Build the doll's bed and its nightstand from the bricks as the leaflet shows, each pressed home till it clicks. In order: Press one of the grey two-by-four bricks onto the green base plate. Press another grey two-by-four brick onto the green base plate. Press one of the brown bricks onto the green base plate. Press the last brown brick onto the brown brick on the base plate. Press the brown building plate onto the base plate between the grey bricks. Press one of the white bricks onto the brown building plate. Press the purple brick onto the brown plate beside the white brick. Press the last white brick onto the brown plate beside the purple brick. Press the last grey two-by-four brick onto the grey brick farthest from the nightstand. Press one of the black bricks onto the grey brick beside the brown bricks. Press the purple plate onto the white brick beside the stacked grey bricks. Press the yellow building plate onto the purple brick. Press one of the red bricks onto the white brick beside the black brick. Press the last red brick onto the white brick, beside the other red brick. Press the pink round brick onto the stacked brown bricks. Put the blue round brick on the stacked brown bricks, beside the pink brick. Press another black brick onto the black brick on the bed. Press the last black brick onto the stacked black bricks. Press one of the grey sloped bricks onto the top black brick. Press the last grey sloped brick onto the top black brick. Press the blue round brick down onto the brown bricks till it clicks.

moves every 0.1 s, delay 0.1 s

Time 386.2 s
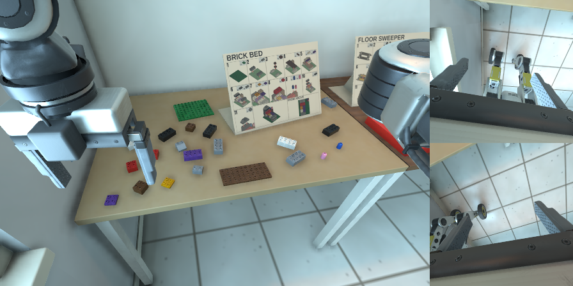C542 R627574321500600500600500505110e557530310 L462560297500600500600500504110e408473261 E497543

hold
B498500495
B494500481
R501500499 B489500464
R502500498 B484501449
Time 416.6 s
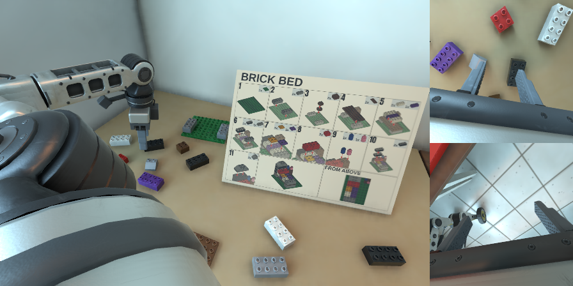C540 R644574171500600500558500419110e597530224 L443602371485599497480500598053e406542316 E554540

L446502458495486512500e483498463
L449502458495487511500e485490464
L453504458495488509500e487480466
L458505460496490508500e490476469
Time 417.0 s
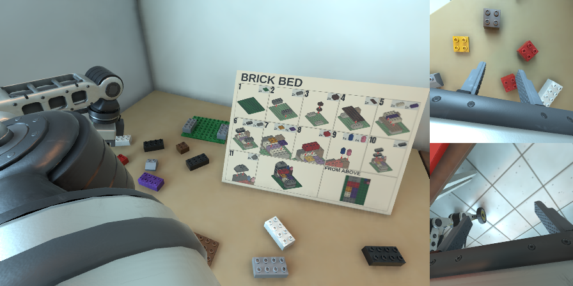C540 R644574171500600500558500419110e597530224 L420603353470595487460500592053e398541299 E554540

L468507468497493506500e494479478
L479509478498496504500e497486487
L490506489
L497502497499499500500
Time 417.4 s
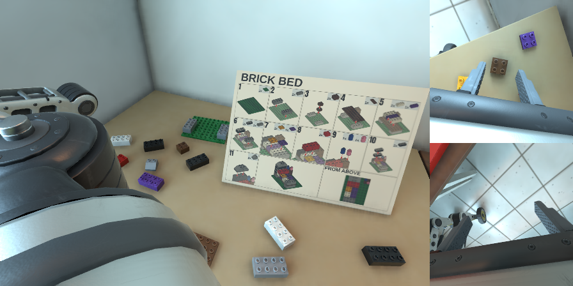C540 R644574171500600500558500419110e597530224 L405606339464591479450500586053e395532289 E554540

hold
hold
L501507500
L501513500
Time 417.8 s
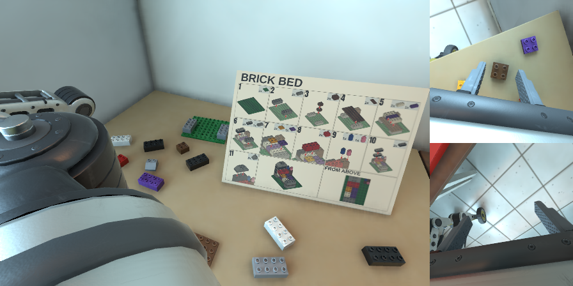C540 R644574171500600500558500419110e597530224 L405607338464591478449500586053e395532289 E554540

L500516500
L500516500
L500512500
L500506500
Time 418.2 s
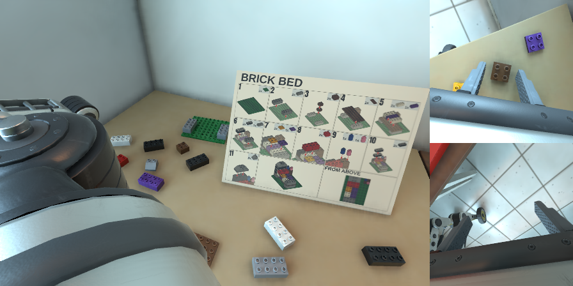C540 R644574171500600500558500419110e597530224 L405613338464591478449501586053e395534291 E554540

hold
hold
L500500500500500500460
L500500500500500500460
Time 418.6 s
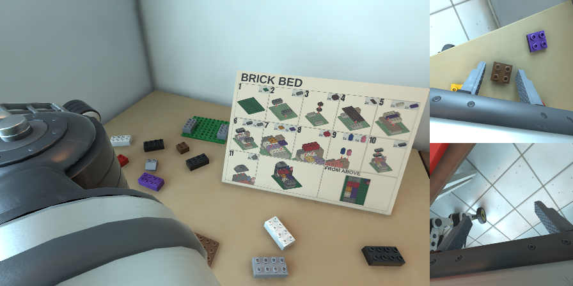C540 R644574171500600500558500419110e597530224 L405615338464591478449500586053e396534291 E554540

L500500500500500500460
L500500500500500500490
L500500500500500500490
L500500500500500500490
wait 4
L504490505500503500500
L510479512500507500500
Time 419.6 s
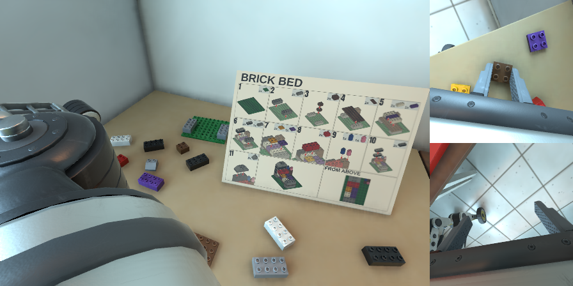C540 R644574171500600500558500419110e597530224 L405614338464591478449500586030e396534292 E554540

L520478525500516500500e504497517
L529483537500525500500e507499529
L535488545500531500500e511499536
L537492546500534500500e514499536
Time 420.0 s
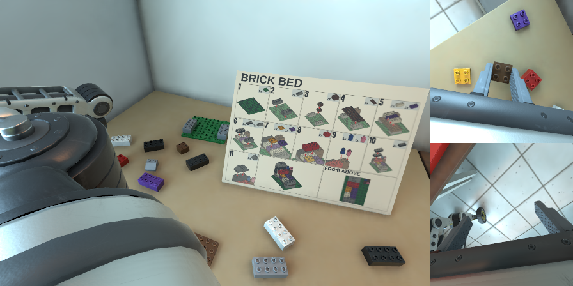C540 R644574171500600500558500419110e597530224 L413606348460591487470500595030e397533299 E554540

L537494545501536500500e514500532
L536495544501536500500
L535496543500536500500
L535497542500536500500
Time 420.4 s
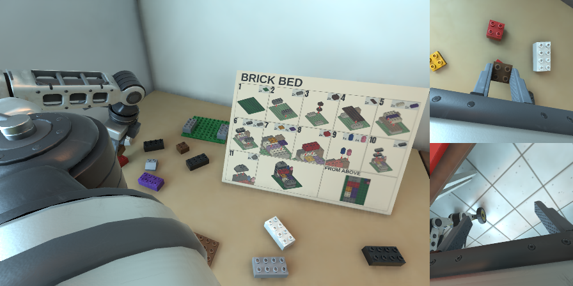C540 R644574171500600500558500419110e597530224 L429603368459591510523500597030e404532313 E554540

L535499541500535500500
L535499541501535500500
L535499540501536500500e514503518
L536500540500536499500e514504518
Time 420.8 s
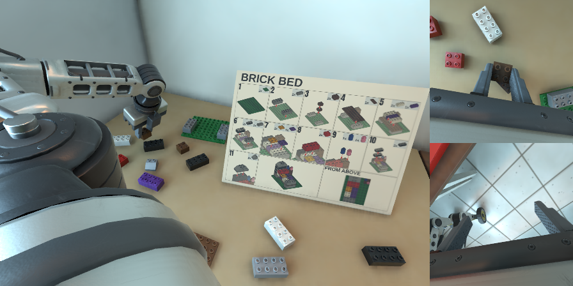C540 R644574171500600500558500419110e597530224 L445602386469590529570501572030e411531324 E554540

L538500541500536499500e518503519
L539501541500536500500e521502519
L541503542500536500500
L541504543500534499500
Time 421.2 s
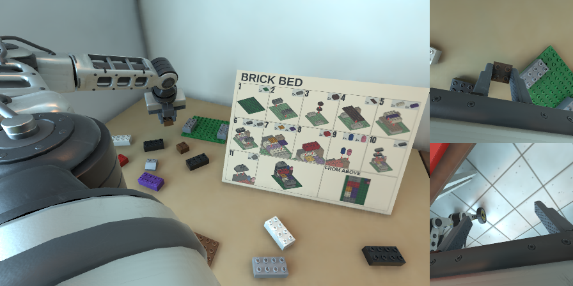C540 R644574171500600500558500419110e597530224 L464603406492591541598501518030e422533335 E554540

L539506541500531499500
L535509536501526500500
L523514524501517500500
L510518512500508500500
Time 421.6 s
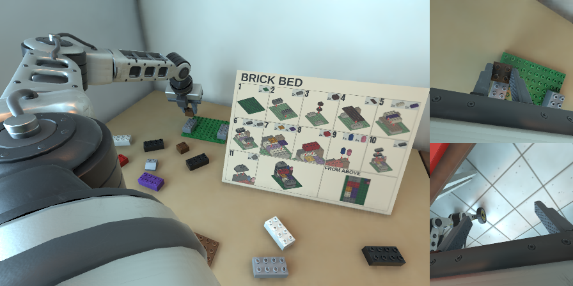C540 R644574171500600500558500419110e597530224 L479605421509591541598500479030e434534343 E554540

L502512504
L501504501
hold
hold
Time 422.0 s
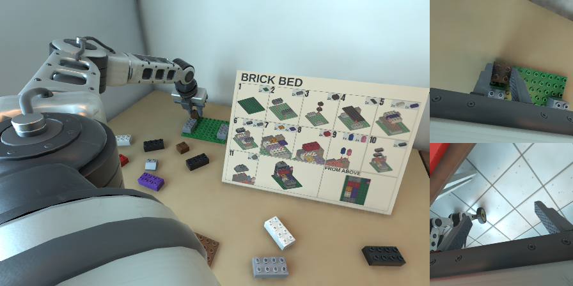C540 R644574171500600500558500419110e597530224 L482610425512591540596500472030e439536345 E554540

L499503501
L500505501
L500506500500501500500
L500505500
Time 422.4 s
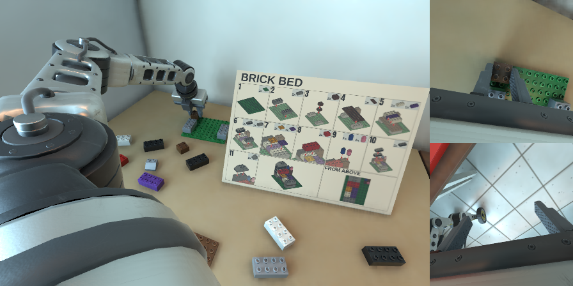C540 R644574171500600500558500419110e597530224 L482612425512591540596500472030e439536345 E554540

L500505501
L500508501500500500500
L500512501
L500514502
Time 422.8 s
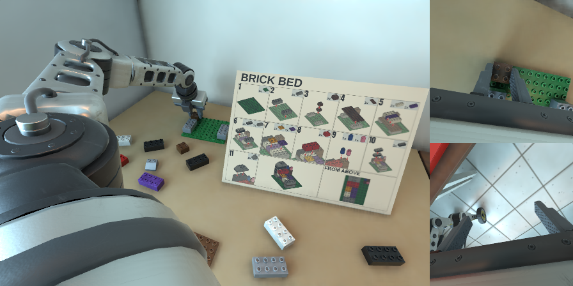C540 R644574171500600500558500419110e597530225 L481613426512590541596500471030e440537346 E554540

L500513501
L500512501
L500507500
L499502499
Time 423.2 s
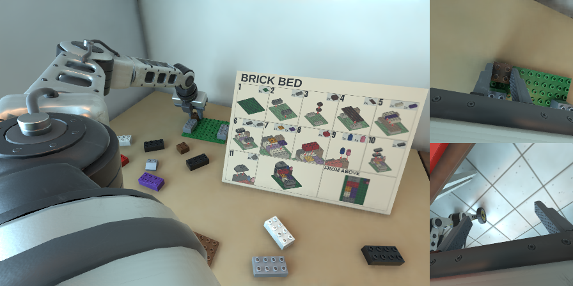C539 R644575171500600500558500419110e597530225 L482613426513590541596500471030e440537346 E554540

L499501499
hold
L500501499
hold
L500501499499500500510
L500501499499500500507
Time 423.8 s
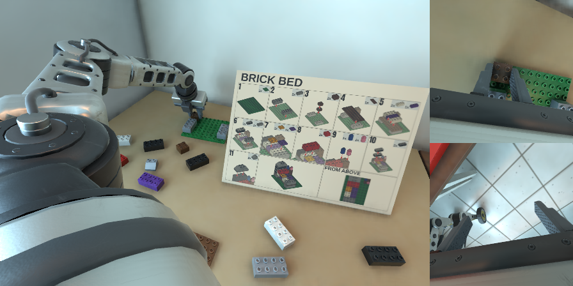C540 R644574171500600500558500419110e597530224 L481613425512590541596500471030e439537345 E554540

hold
hold
L500497500
L500486498
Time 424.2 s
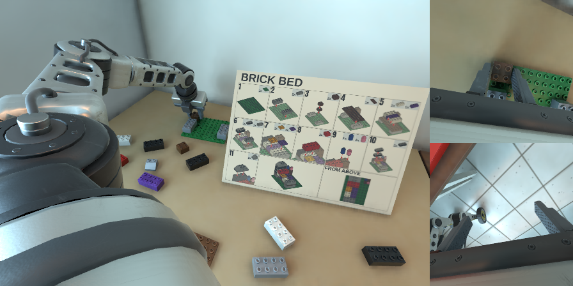C540 R644574171500600500558500419110e597530224 L481613425512591540596500471037e440537345 E554540

L499474492500502500500
L495474473497511502500
L492482452494520503516
L490490441493525503500
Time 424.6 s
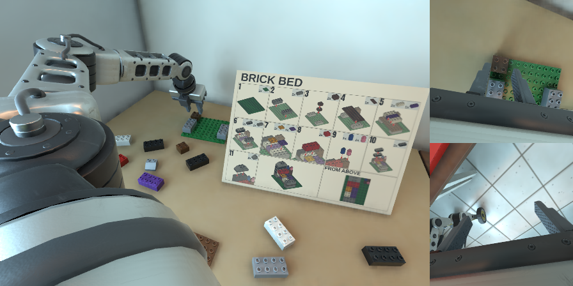C540 R644574171500600500558500419110e597530224 L480605419514592538594500465037e432534342 E554540

Re501500500 L489496437493528504500e463499471
L489502439493527505500e470500473
L490507444494524505500e476499475
L492512457495518504500e484498483
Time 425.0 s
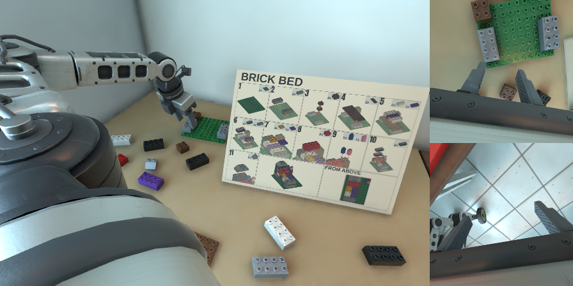C540 R644574171500600500558500419110e597530224 L476602393520595523573501432053e416533330 E554540

L495515472497511502500e492499492
L497511487498505501500e497499497
Le499500500
L500500499
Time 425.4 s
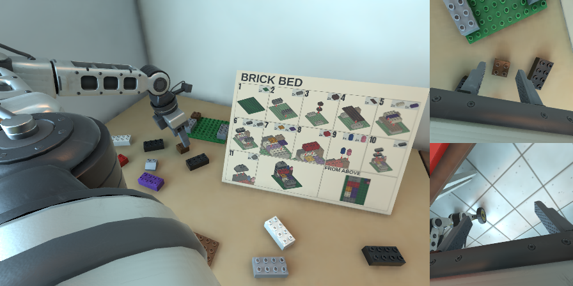C540 R644574171500600500558500419110e597530224 L473607380519597515559500419053e412532325 E554540

hold
L500501500
L500507501
L500513500
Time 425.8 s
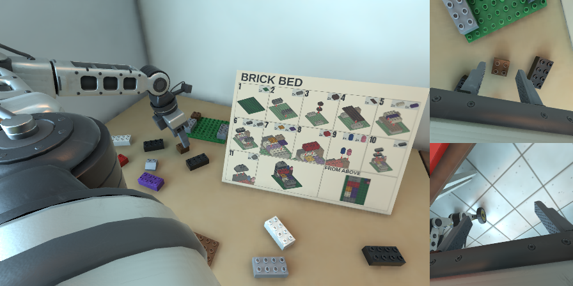C540 R644574171500600500558500419110e597530224 L473607380519597514559500419053e412532325 E554540

L500516500
L500516500
L500512500
L500507500
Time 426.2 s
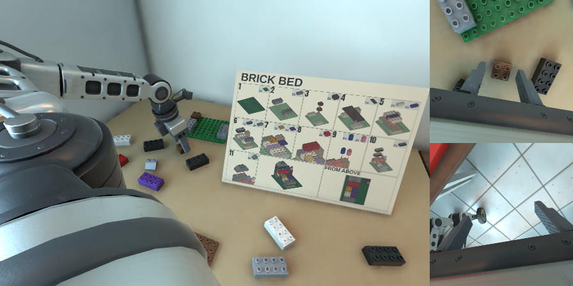C540 R644574171500600500558500419110e597530224 L473613380519597514559500419053e414532327 E554540

hold
hold
L500500500500501500460
L500500500500501500460
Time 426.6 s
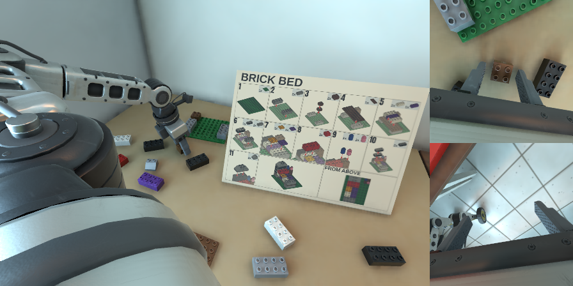C540 R644574171500600500558500419110e597530224 L473615380519597514559500419053e414532328 E554540

L500500500500500500460
L500500500500500500490
L500500500500500500490
L500500500500500500490
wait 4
L501489504500498500500
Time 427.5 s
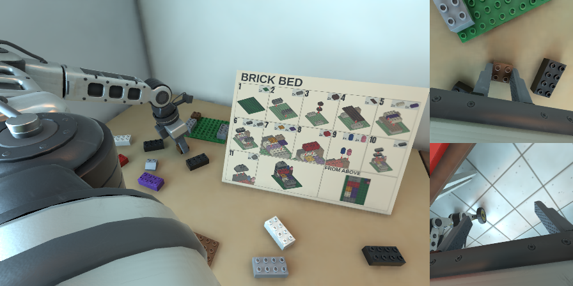C540 R644574171500600500558500419110e597530224 L473615380519597514559500419030e414532328 E554540

L502479511500496500500
L505475525500490500500
L507476538500484500500
L509478547500480500500
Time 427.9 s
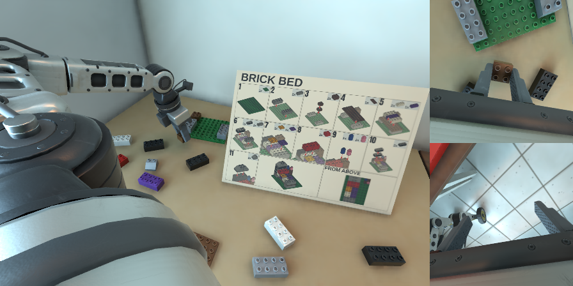C540 R644574171500600500558500419110e597530224 L475606388518597516567500426030e415532329 E554540

L509481551500478500500
L509485553501477500500
L509490553501477500500
L509500548501480501500
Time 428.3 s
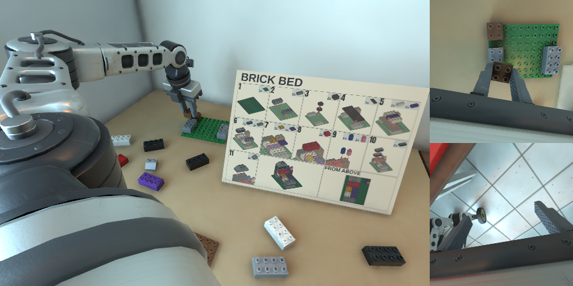C540 R644574171500600500558500419110e597530224 L479599410512597521588499452030e428533339 E554540

L507510541501484501500
L504517525501491500500e531504512
L501520510501496500500e515503504
L499513503
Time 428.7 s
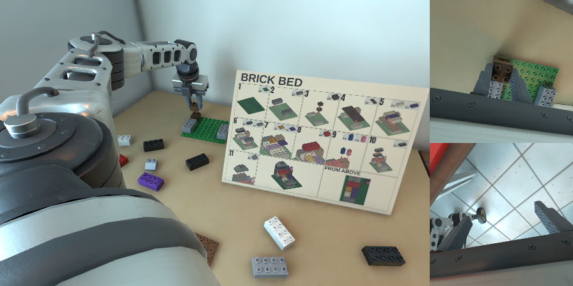C540 R644574171500600500558500419110e597530224 L481604424508597523595499470030e446535348 E554540

hold
hold
hold
L500503499
L500506499
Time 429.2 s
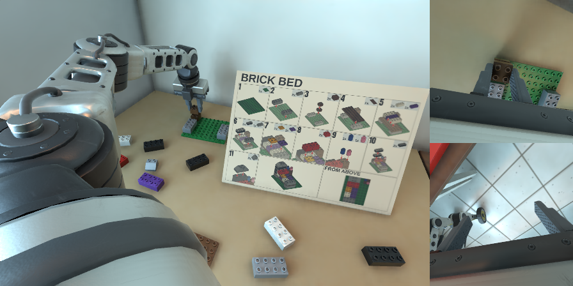C540 R644575171500600500558500419110e597530224 L481606425507597523596500471030e447536348 E554540

L500507500
L500505501
L500505500
L500508500
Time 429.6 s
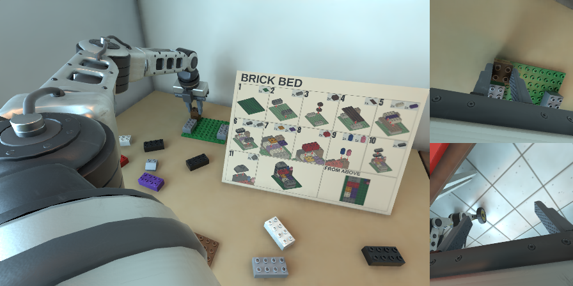C540 R644575171500600500558500419110e597530224 L481608425507597523596500471030e448537348 E554540

L500512501
L500515501
L500514501
L500513501
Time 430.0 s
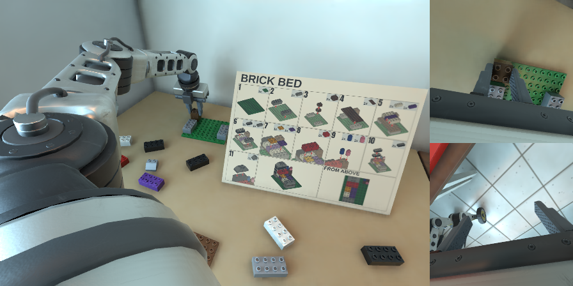C539 R644575171500600500558500419110e597531225 L481609425508597524596500471030e449538349 E554540

L500508500
L500502500
L500501500
hold
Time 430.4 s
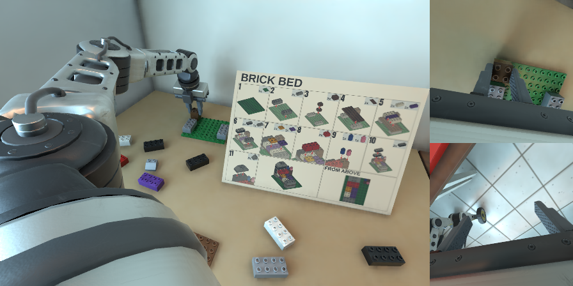C540 R644575171500600500558500419110e597530224 L481609425508597524596500471030e448537348 E554540

L500501499
hold
hold
L500501500499500501510
L500501500499500501507
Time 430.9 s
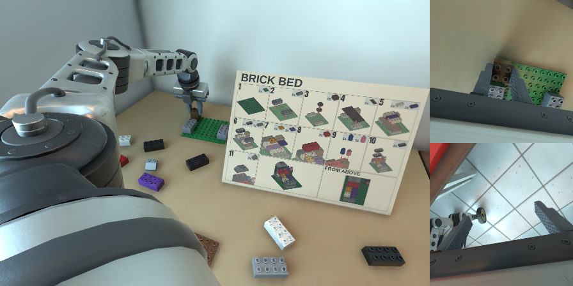C540 R644574171500600500558500419110e597530224 L481609425508597524596500471030e448537348 E554540

hold
hold
L500497499
L500486497500501500500
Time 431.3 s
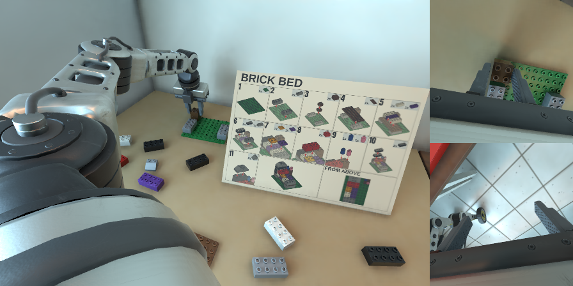C540 R644574171500600500558500419110e597530224 L481609424507597523596500471037e448537348 E554540

L499475492500502500500
L498475475499509500500
L497482458498516500540
L498488446498521501540
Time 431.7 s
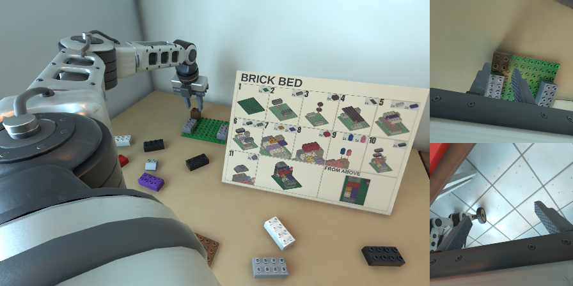C540 R644575171500600500558500419110e597530224 L481601419508597522594500465037e440534346 E554540

L502492438497525501540
L505495435497528502540e466500476
L507497434497530502540e472502478
Re501501500 L511499435497531502540e479503482
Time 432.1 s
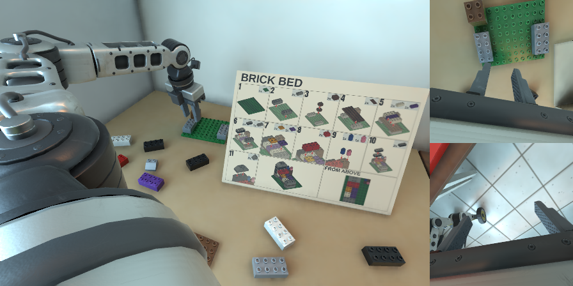C540 R644574171500600500558500419110e597530224 L481596394513598516575501434039e423533336 E554540

L513499435497532503500e487501487
L516500436497534503500e492500492
L518502437497534503500e497500497
L520503438498534504500e504499504
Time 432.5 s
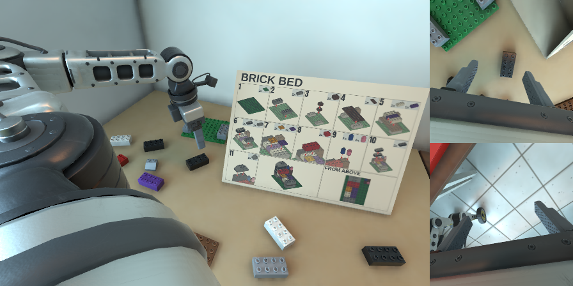C540 R644574171500600500558500418110e597530224 L487596366514599507536501407079e415533329 E554540

L523503438499534504500e511499511
L526504440499534504500
L528504442499534504500
L530505444500533503500
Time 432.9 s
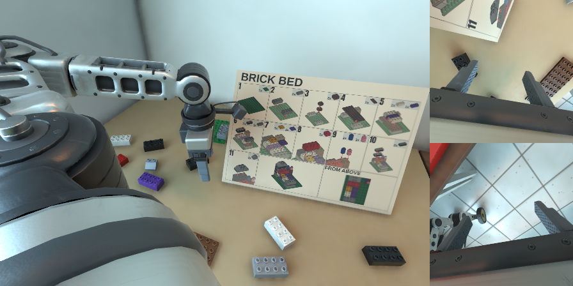C540 R644574171500600500558500419110e597530224 L496597339509600500486501401079e420533333 E554540

L532506445500532503500
L535507447501530503500e570502534
L538508450501529503500
L538510454501526502500
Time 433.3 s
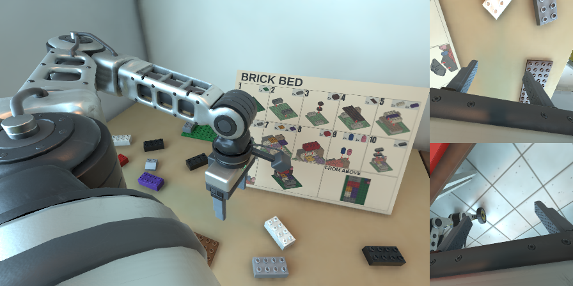C540 R644574171500600500558500419110e597530224 L510599315503600498441500419079e444534347 E554540

L537513458501523501500
L531514468501518500500
L523515479500512500500
L513512489500506500500
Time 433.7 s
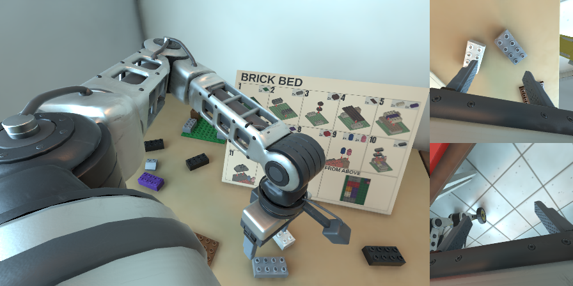C540 R644574171500600500558500419110e597530224 L525604298500600500417500444079e478538351 E554540

hold
hold
hold
hold
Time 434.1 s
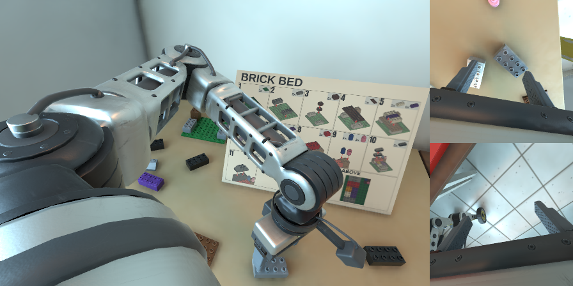C540 R644574171500600500558500419110e597530224 L529607295500600500414500449079e483540350 E554540

B500500504
B500500514
L500500500 B500500528
R500500501 B500500540
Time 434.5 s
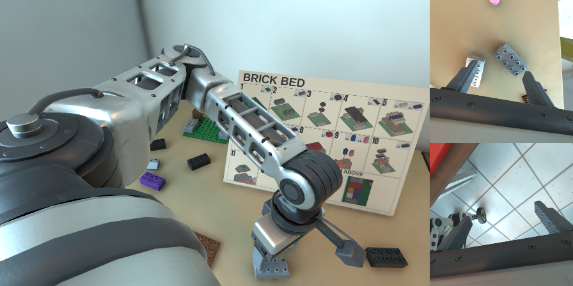C540 R644574171500600500558500419110e597530226 L529607295500600500414500449079e481540350 E554540

R500500502 B500500551
L499500500 B500500560
B500500568
B500500572
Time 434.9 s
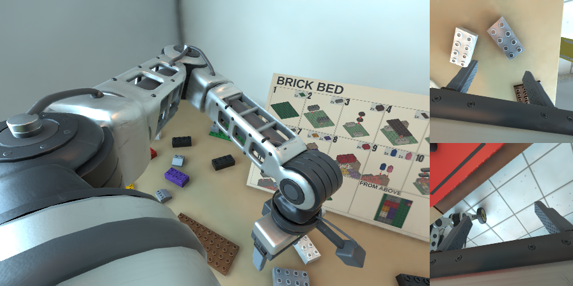C540 R644574171500600500558500419110e597530224 L529607295500600500414500449079e483540350 E554540

B500500575
R500500500 B500500575
B500500572
B500500567
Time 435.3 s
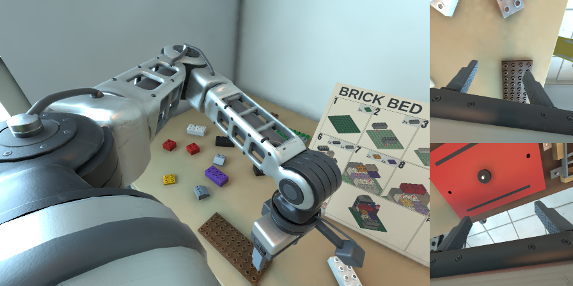C540 R645574171500600500558500419110e597530227 L528607295500600500414500449079e480540349 E554540

L500500500 B500500561
B500500552
B500500541
R500500499 B500500529
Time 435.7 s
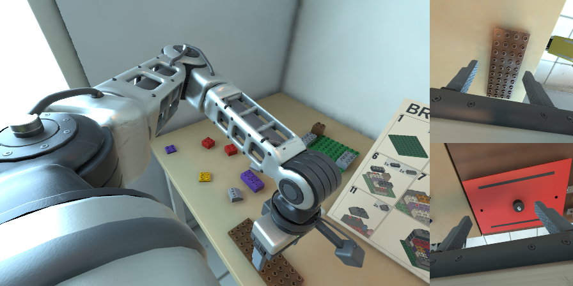C540 R645574171500600500558500419110e597530226 L528607295500600500414500449079e481540349 E554540

B500500516
R500500498 L501500500
hold
hold
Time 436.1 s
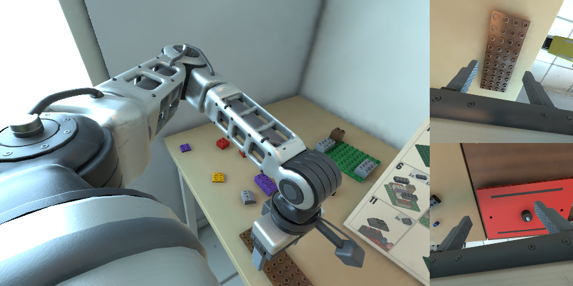C540 R644574171500600500558500418110e597530224 L529607295500600500414500449079e483540350 E554540

hold
L501506500
L502513499500501500500
L502516499
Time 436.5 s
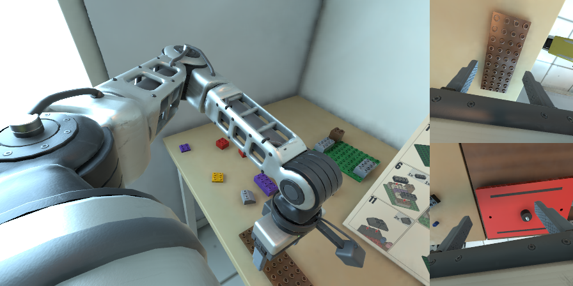C540 R644574171500600500558500419110e597530224 L529608295500600500414500449079e483540349 E554540

L501515500
L500511500
L500507500
L500503500
